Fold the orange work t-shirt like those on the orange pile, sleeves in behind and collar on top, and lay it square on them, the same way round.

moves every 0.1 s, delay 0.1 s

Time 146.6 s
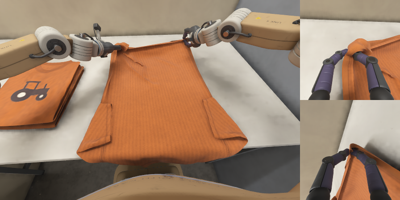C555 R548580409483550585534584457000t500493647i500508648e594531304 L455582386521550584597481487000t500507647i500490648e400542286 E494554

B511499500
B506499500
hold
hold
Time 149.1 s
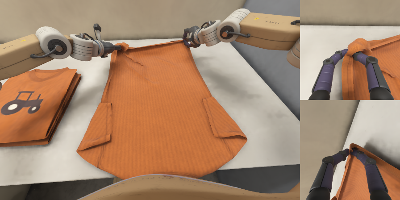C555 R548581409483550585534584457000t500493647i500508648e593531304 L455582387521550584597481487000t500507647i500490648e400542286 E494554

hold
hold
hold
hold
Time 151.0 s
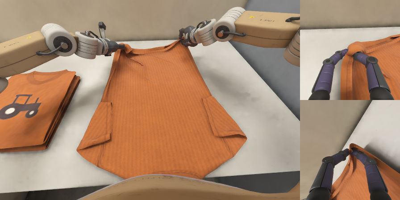C555 R543580409481550584551578465000t500494647i500508648e589529307 L461581388522551583597483485000t500507647i500490648e404541290 E494554

R488499498501493491500 L511498500500502501500
R488499498501492491500 L511498501500502501500
R488499498502492490500 L512498501500502501500
R488500498502493490500 L511499501500501501500
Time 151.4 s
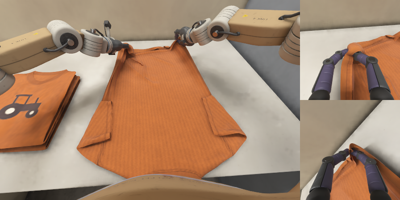C555 R538580409479551583563572472000t500494647i500508648e585528307 L465581389523552582597485482000t500507647i500490648e409540291 E494554

R487501498502493490500 L511501500500501502500
R487502498502492490500 L511502500500502502500
R487502498502492490500 L512502500
R487502498502492490500 L512502500499502501500e517496504
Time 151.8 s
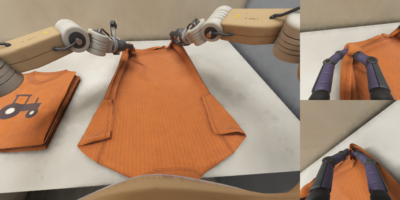C555 R532581409477552582578561483000t500494647i500508648e581527308 L471582390524552582597487479000t500507647i500490648e413540292 E494554

R487503498502492490500 L512502500499502501500e515495503
R489503498502493491500 L511502500500501501500e516498503
R488504497502494491500 L510504500500501501500
R489504497502495493500 L509503500500502501500
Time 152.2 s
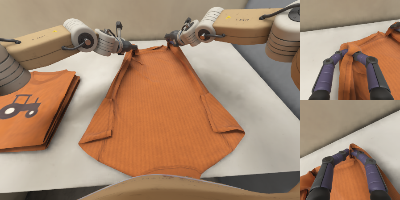C555 R527583409476553581587549494000t500494647i500507648e576527309 L476583390525554580597488477000t500507647i500490648e419538294 E494555

R490506497501495494500 L509505500
R491505498501495495500 L509506499500501501500e514501502
R491505498501496495500e490511501 L508506499e513499501
R492505498501497496500 L507505499
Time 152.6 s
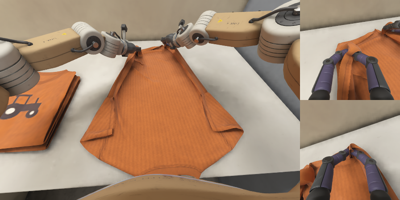C555 R523586408475554580591542500000t500494647i500507648e572528309 L479586391526554580596489475000t500507647i500490648e423539294 E494554

R493505497501498496500 L506504499500500500500
R493505497501498497500 L505506499500501501500
R494504498501498497500 L505504499
R495503498500498498500 L504503499
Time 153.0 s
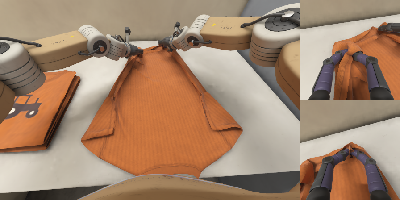C555 R519589408475554580593535505000t500494647i500507648e569531309 L483589391526555580596491474000t500507647i500490648e426539294 E494554

R496502498500498498500 L503502499
L502501498
hold
hold
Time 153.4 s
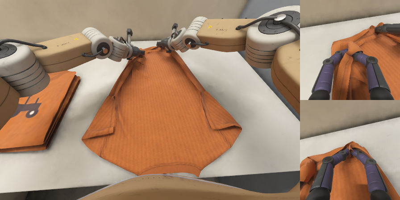C555 R518590408475555580594533507000t500494647i500507648e567532309 L484590392527554580596491474000t500507647i500490648e428540295 E494554

hold
Rt500532478i500455464 Lt500467477i500546464
Rt500514490i500475483 Lt500485489i500527483
Rt500491498i500504497 Lt500506497i500500496
Rt500483500i500516499 Lt500514499i500488499
Rt500482501i500519500 Lt500515500i500485500
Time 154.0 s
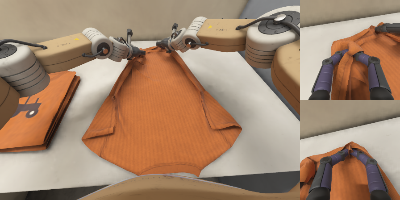C555 R518591408475555579594533507002t500489645i500508645e567532309 L484591392527555579596491474003t500510645i500491645e428540294 E494554

Rt500488501i500519501 Lt500511501i500485501
Rt500497500i500514501 Lt500503501i500490501
Rt500501500i500511501
Rt500502500 Lt500494499i500508498
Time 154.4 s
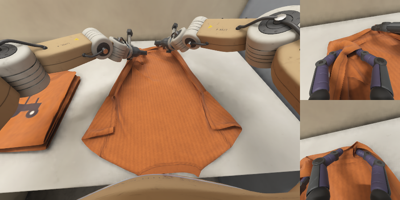C555 R518590408475555580594533508033t500475646i500524645e567532309 L484591392527555579596491474031t500523646i500476646e428540295 E494554

Lt500486494i500524491
Ri500505502 Lt500478490i500536484
Ri500504502 Lt500505502i500495503
Ri500503502 Lt500512505i500484507
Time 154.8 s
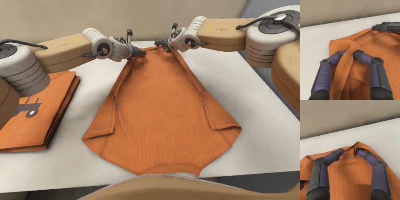C555 R518590408475555580594533508033t500476646i500526646e567532309 L484591392527555579596491474000t500511641i500494640e428540295 E494554

Lt500513505i500481507
Ri500502502 Lt500505501i500492502
hold
Ri500502501 Lt500499500
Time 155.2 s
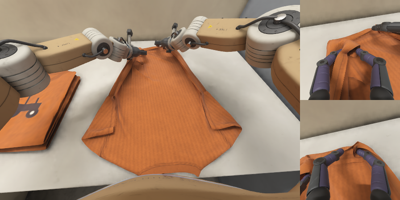C555 R518590408475555580594533507032t500476646i500525647e567532309 L484590392527555579596491474027t500522646i500479647e428540295 E494554

Ri500502501 Lt500499500
hold
Ri500501500 Li500501500
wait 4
Ri500501501
hold
hold
R501501497500500501500i500501500 L499498499
L499498500
R502500496 L498497501
R503498495t500498500i500504500 L497497502
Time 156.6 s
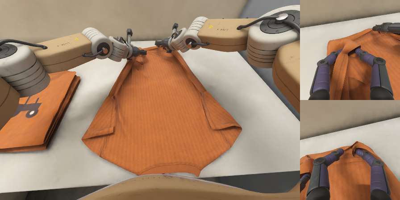C555 R518590408475555580594533507029t500476646i500523647e567531309 L484590392527555579596491474026t500522646i500480647e428540295 E494554

R504496494i500505500 L497496503
R504495493 L498495504501499499500i500499500
R504493493i500505501 L498495505
R502492493 L499495505502499500500e511498500
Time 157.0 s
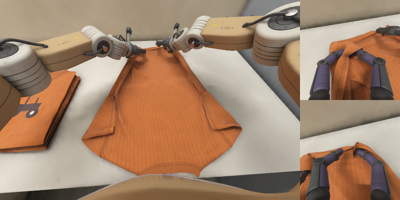C555 R519589406474555580594533507033t500475646i500525646e571530309 L483589394526554580596491475026t500522646i500480647e429540294 E494554

R502492493 L498494506502499500500e512498500
R502492492i500501500 L498494506502498499500e513499500
R502491492i500498500 L498494505502498499500
R502491492t500497500i500500499 L498493504t500502500i500498500
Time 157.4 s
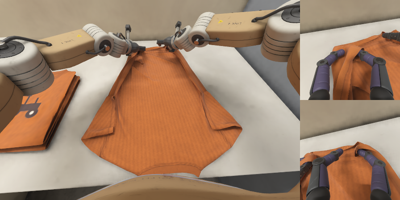C555 R520587404474555580594533507037t500474646i500528647e574526309 L482588397525552581597490476026t500522646i500479647e433539294 E494554

R502491493 L497493503
R502491493i500501500 L498493502501500500500
R503490493 L498492501
R503490493 L497491500
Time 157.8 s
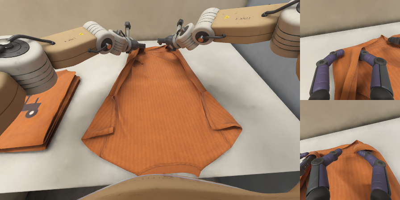C555 R521583401474555580594533507039t500472646i500527646e576523308 L482585400525551582597490477030t500524646i500477647e435538294 E494554

R503491493 L497491500
R503490493 L497491500
R503490493 L497491499
R503490493 L496491499
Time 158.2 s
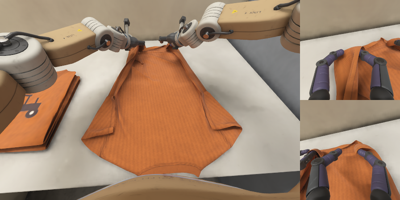C555 R523580399474555580594533507040t500472646i500528647e579520307 L481582401525551583597491477030t500524646i500477647e436537294 E494554

R503490493 L496492499
R503490493 L497491499
R502490493 L498491499
R502490493 L498491499
